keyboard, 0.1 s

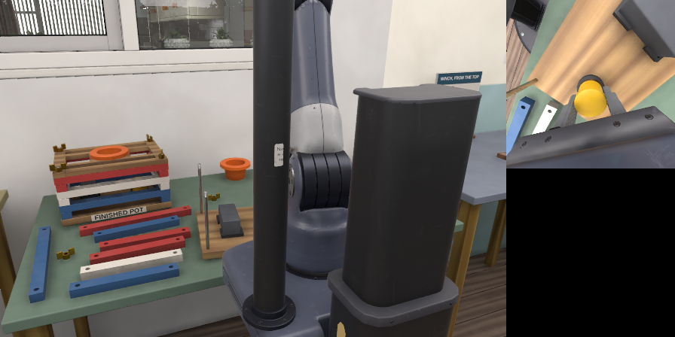R 85 475 989, 0 100 0, -93 0 36, 48. Base. Camera 549, 0 34 94, 100 0 0

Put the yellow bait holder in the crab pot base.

> f2 x4
